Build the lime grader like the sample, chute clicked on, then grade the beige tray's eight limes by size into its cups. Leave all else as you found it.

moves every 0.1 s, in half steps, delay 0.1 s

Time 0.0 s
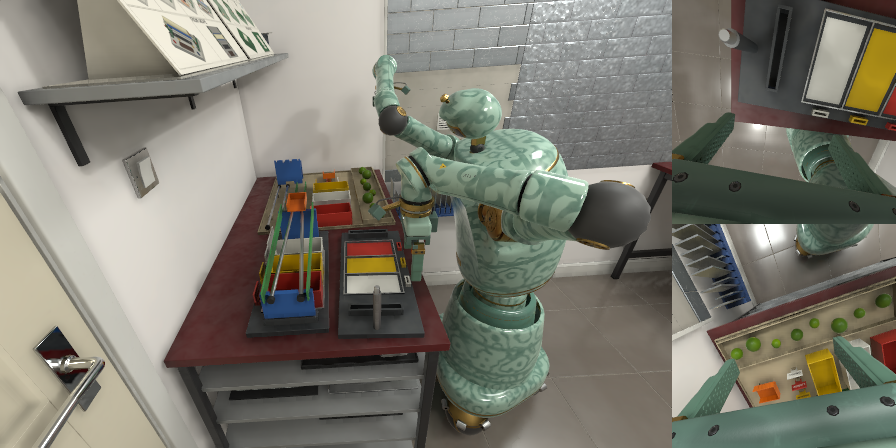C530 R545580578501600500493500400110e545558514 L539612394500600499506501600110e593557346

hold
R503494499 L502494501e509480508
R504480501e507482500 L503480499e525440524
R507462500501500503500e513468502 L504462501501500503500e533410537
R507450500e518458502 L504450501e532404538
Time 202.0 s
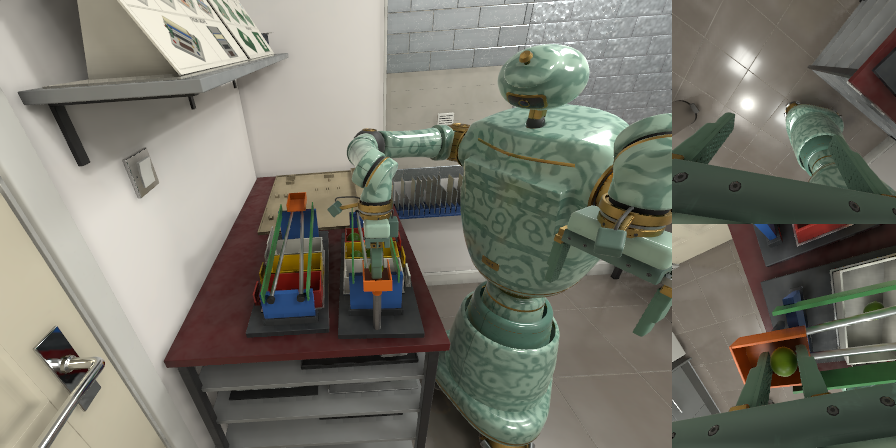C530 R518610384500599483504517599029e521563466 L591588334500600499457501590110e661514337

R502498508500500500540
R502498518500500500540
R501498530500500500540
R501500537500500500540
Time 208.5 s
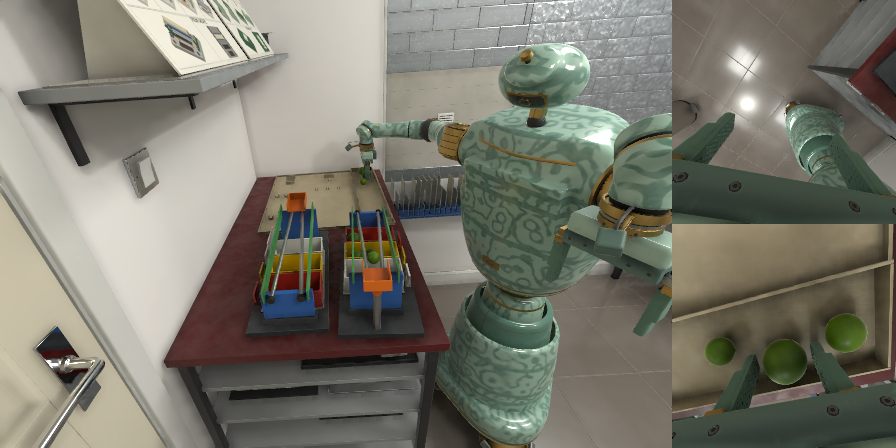C530 R529642607500600500497500600045e593582573 L591588334500600499457501590110e661514337

hold
hold
hold
R503470499500500500497
R502442494
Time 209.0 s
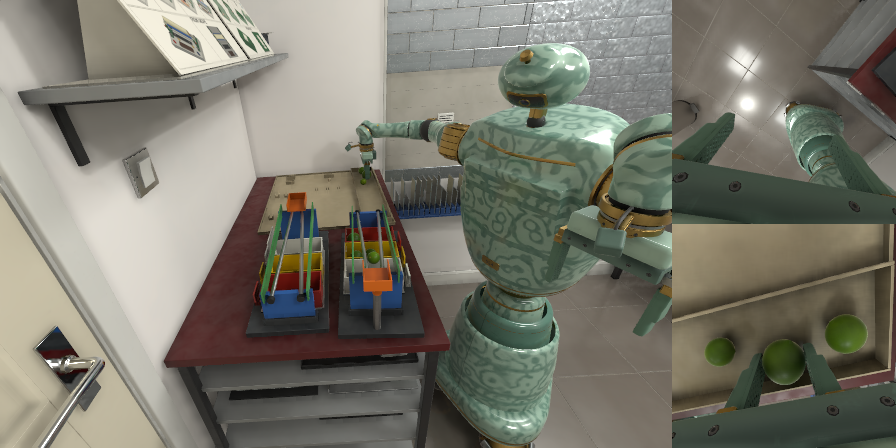C530 R530638607500600500497500600044e594581573 L591588334500600499457501590110e661514337

R500430468e513476502
R496430437e522480500
R494448405497502501500e524488500
R495468383496502499497e520502499
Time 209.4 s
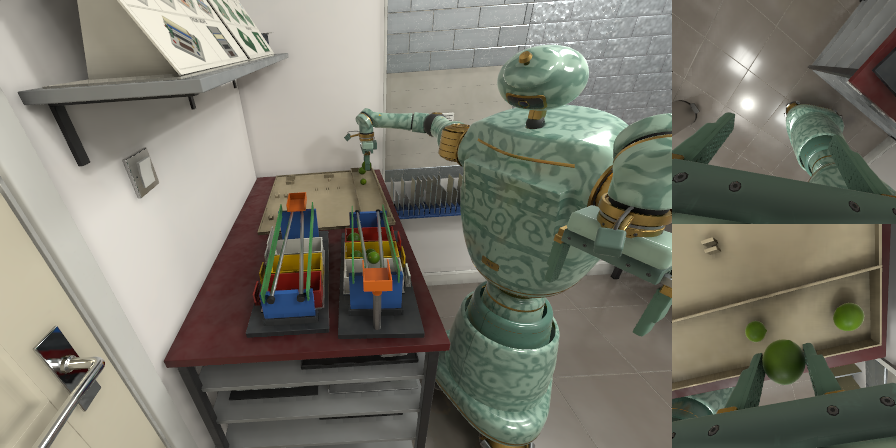C530 R529625591500600500498500600044e598577573 L591588334500600499457501590110e661514337

R496478374496500499500e513508499
R494480373496500499500e503508499
R492480372496502499500e490510500
R494480370496502499500e476512500
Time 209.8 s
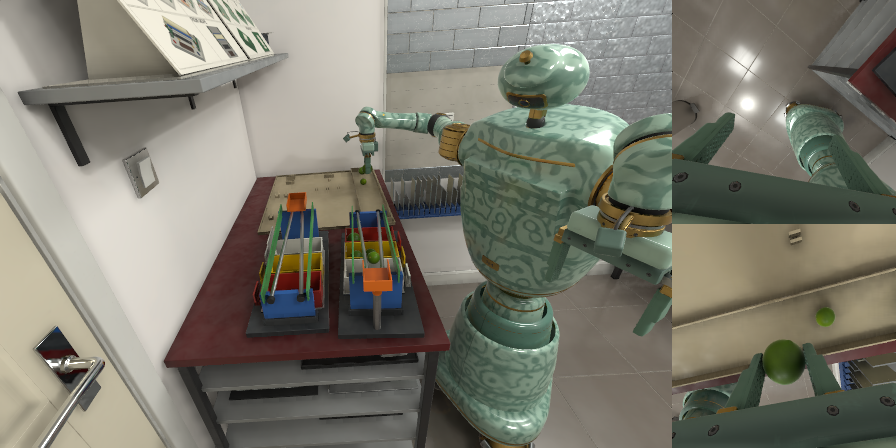C530 R527621563500600498499502600044e599578573 L591588334500600499457501590110e661514337

R494480370494500498500e463510501
R494478373493500500500e454510500
R494478370e441510499
R494480370496502499500e426506496
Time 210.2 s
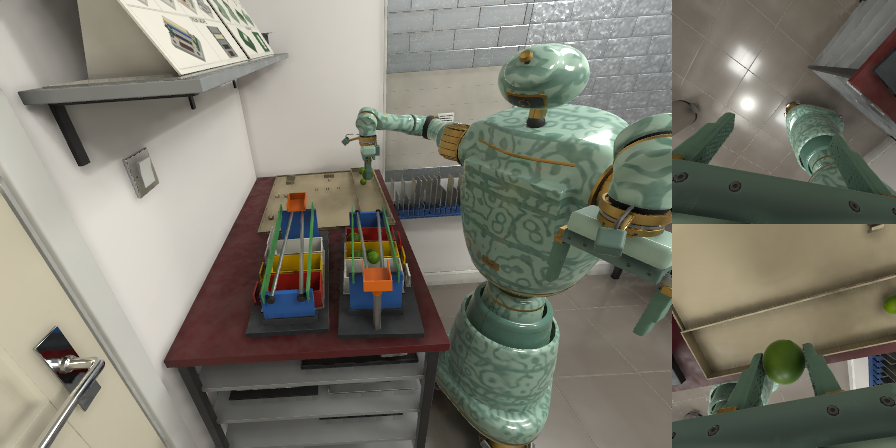C530 R526617538500600496499504600044e589580573 L591588334500600499457501590110e661514337

R492480372496502499500e412498491
R494478373496502499500e404488481
R495478371496500499500e398480472
R494478370496500499500
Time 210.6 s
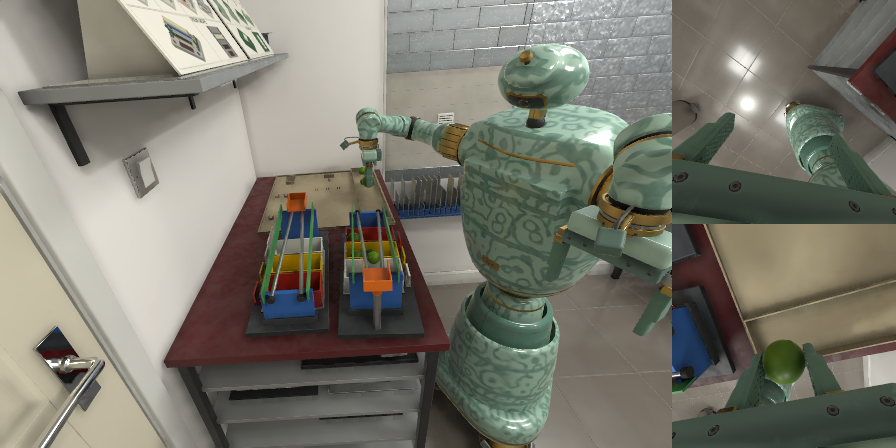C530 R524612507500600494500506600044e567578569 L591588334500600499457501590110e661514337

R492476372494502501500
R494478373
R495478371496500499500
R494478370494500498500
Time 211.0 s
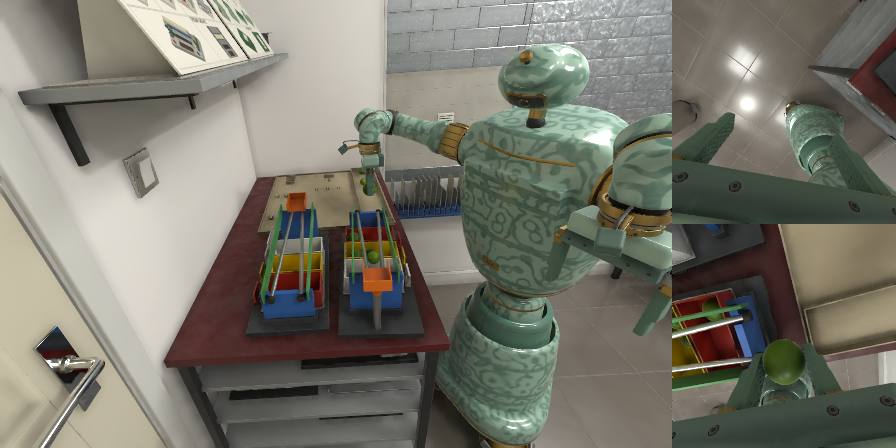C530 R523608483500600492500508600044e543566555 L591588334500600499457501590110e661514337

R492478372493502500500e412452405
R492478372e423456395
R495478371494502501500e432462389
R494478373
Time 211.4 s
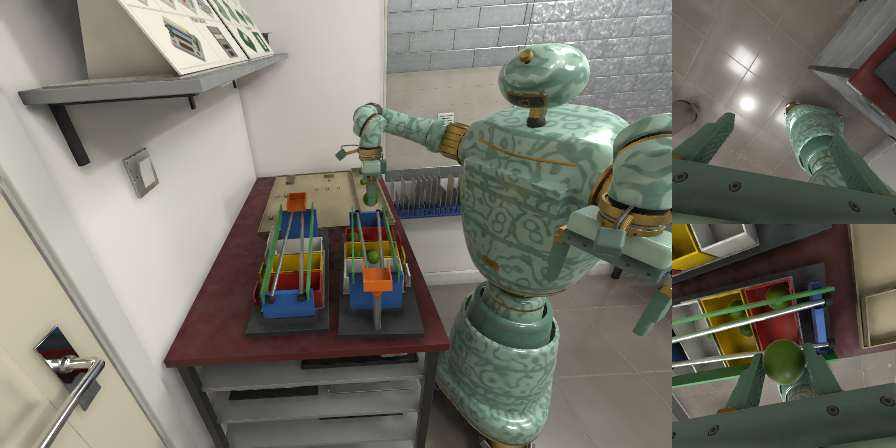C530 R522604455500599489502511599044e526557533 L591588334500600499457501590110e661514337

R492476372494500501500
R492478372
R494478370494502501500
R494478370
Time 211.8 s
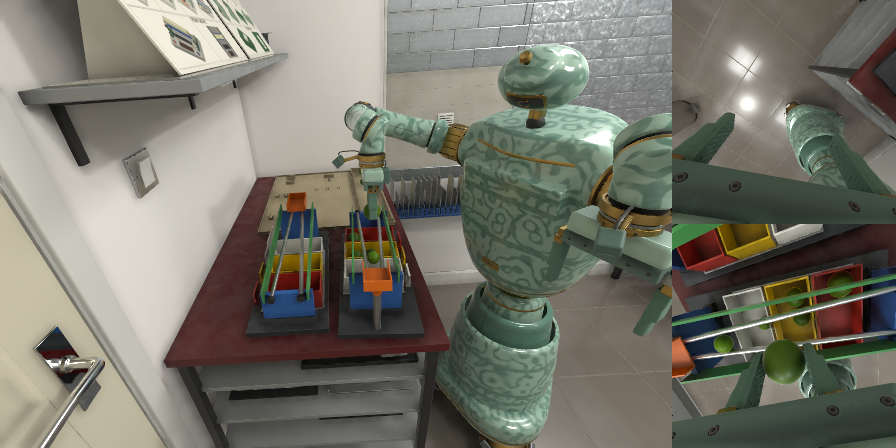C530 R520600427500599487502513599044e518552506 L591588334500600499457501590110e661514337

R492478372494502501500
R492478372
R493480375496500502500
R494488380496502502496
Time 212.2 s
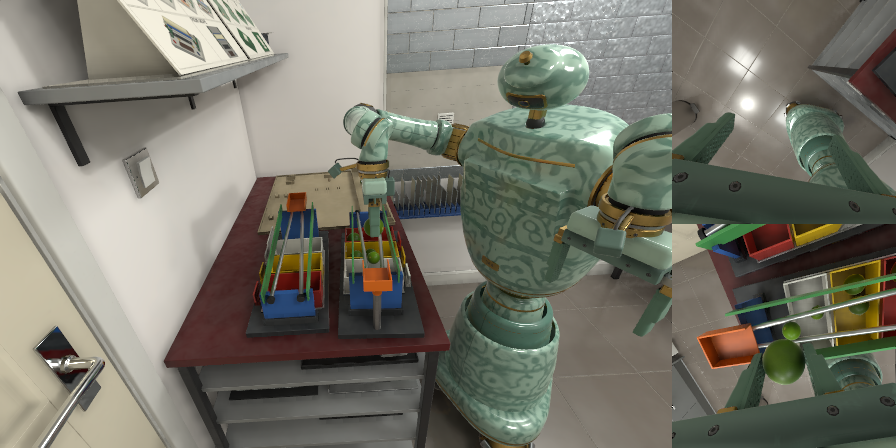C530 R519595399501599485503515599044e520549479 L591588334500600499457501590110e661514337

R496520410494502501508
R496550442
R495558472
R497552491
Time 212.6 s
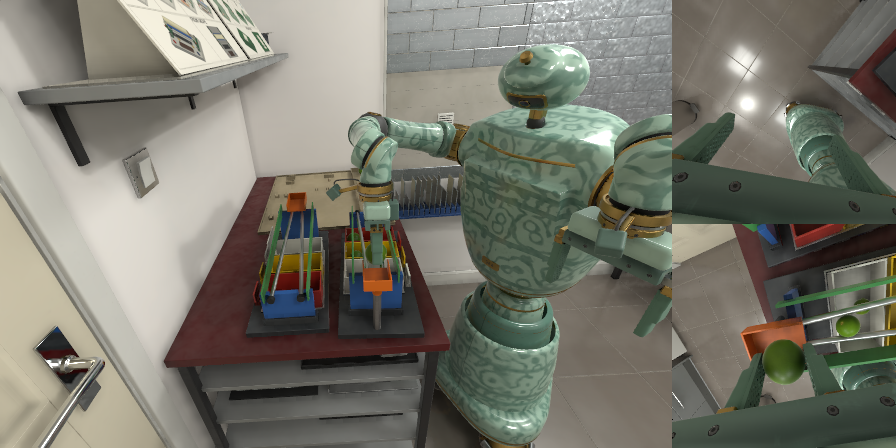C530 R518605384501599483503517599044e522554466 L591588334500600499457501590110e661514337

R501530498
hold
hold
hold
R499498509500500500540
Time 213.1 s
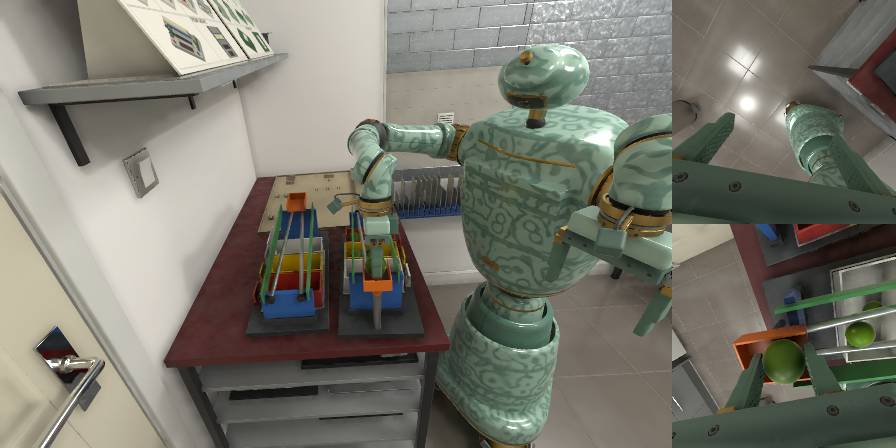C530 R518608384500599483503517598044e522557466 L591588334500600499457501590110e661514337

R500498517500500500540
R501498530500500500540
R501500537500500500514
R501500542
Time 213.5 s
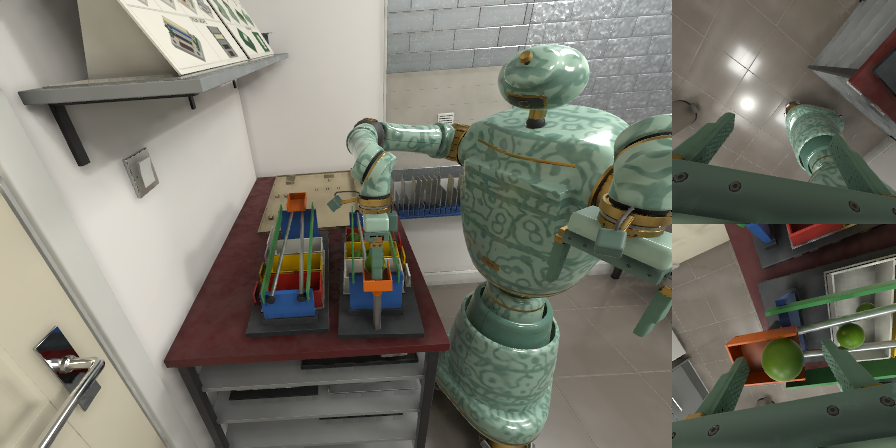C530 R518608390500599483503517598091e520557472 L591588334500600499457501590110e661514337

R501498544
R503494546
R504486544
R504466548
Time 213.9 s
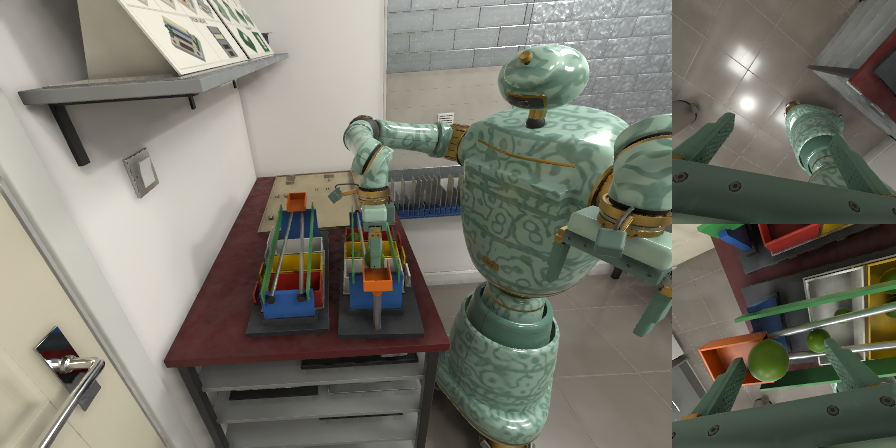C530 R518606400500598483503517598091e517556482 L591588334500600499457501590110e661514337

R502452557502500501500
R511468570504500505500
R520492581504500508500
R524504589506500509500
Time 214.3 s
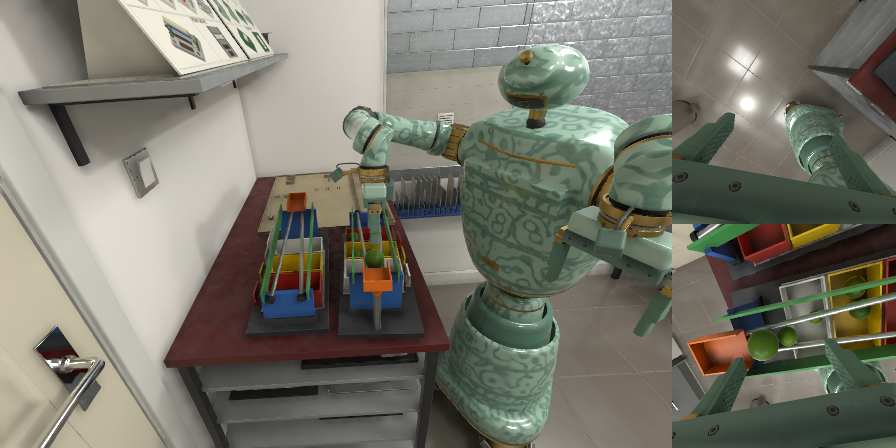C530 R521600415496599484503516599091e517552496 L591588334500600499457501590110e661514337

R524506596508500510500
R526506597507500512500
R526504597507500512500
R526506597508502510500
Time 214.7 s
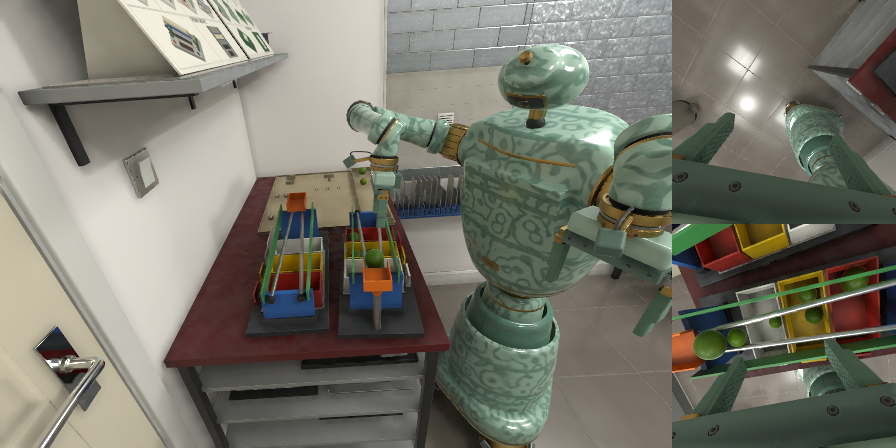C530 R525601433488599487502513599091e520551514 L591588334500600499457501590110e661514337

R523506591506502509500
R520504571506500506500
R514502551506500506500
R507502526
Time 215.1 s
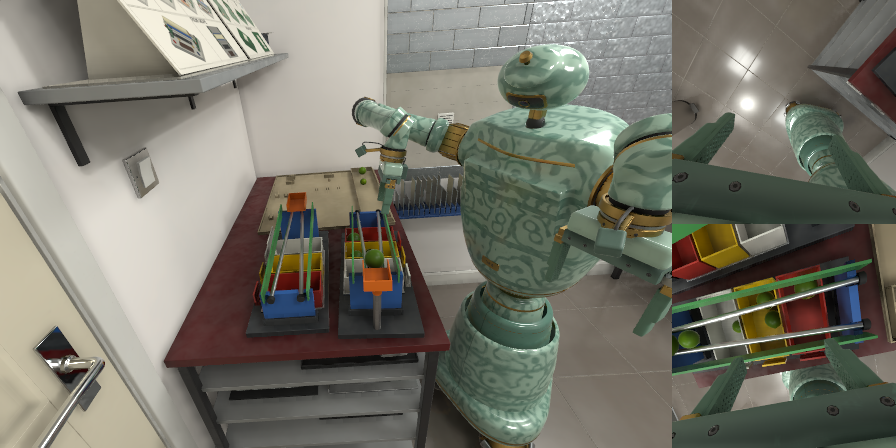C530 R530602452481598491502509600091e525551527 L591588334500600499457501590110e661514337

R503500507
hold
hold
R502500501500500500460
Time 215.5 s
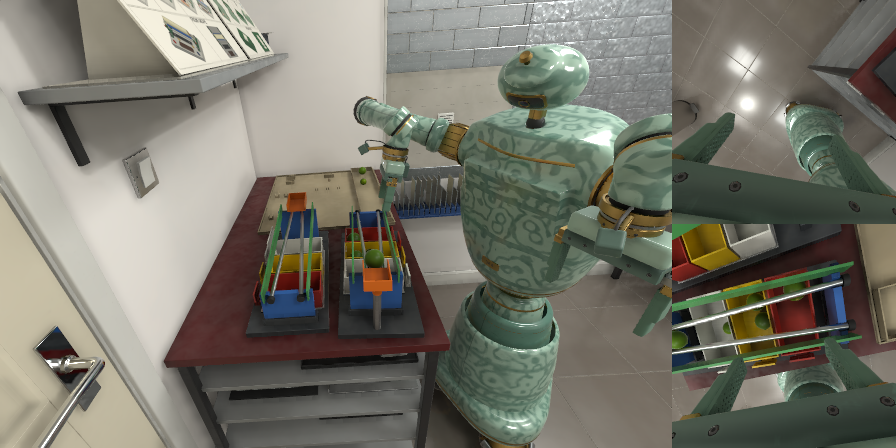C530 R530602452481598492502508600091e525551528 L591588334500600499457501590110e661514337

R502500501500500500460
R500498500500500500460
R500498500500500500460
R502500501500500500466
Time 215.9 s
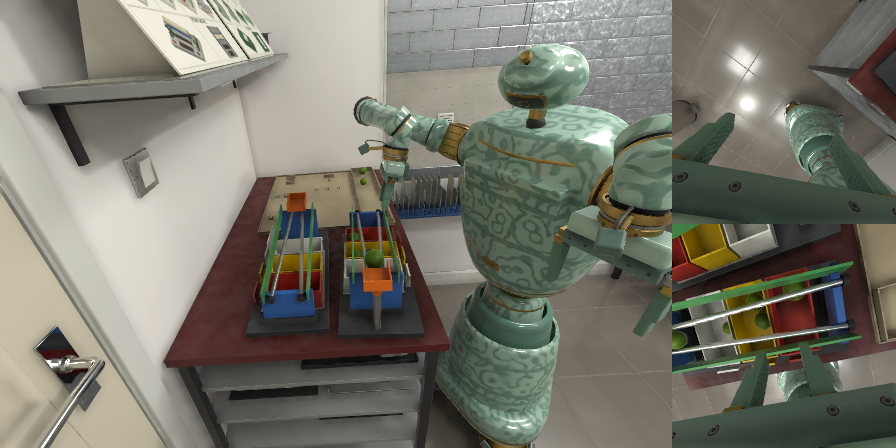C530 R530602453481598492502508600011e525551528 L591588334500600499457501590110e661514337

R502500501
R499500497
R496500478499500497500e494490477
R490502454500500493500
